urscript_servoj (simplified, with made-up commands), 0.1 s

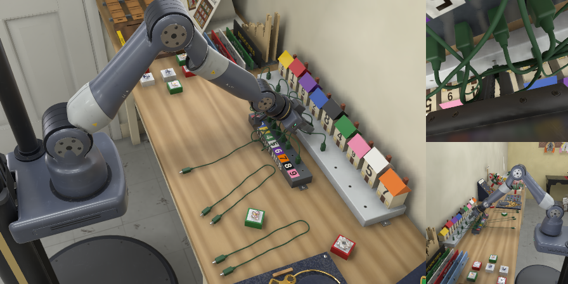R joints 3 52 80 -1 2 1, 720 -34 911, 72 -4 -69, 5 100 0, 11. Torso joints 511. Base. Camera 117 -913 1848, 24 68 -70, 94 -33 0
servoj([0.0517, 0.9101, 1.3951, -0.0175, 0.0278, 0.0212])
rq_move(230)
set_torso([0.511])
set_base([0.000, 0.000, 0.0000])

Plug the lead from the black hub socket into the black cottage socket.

servoj([0.0540, 0.9225, 1.3923, -0.0450, 0.0201, 0.0507])
rq_move(255)
set_base([0.000, 0.000, 0.0003])
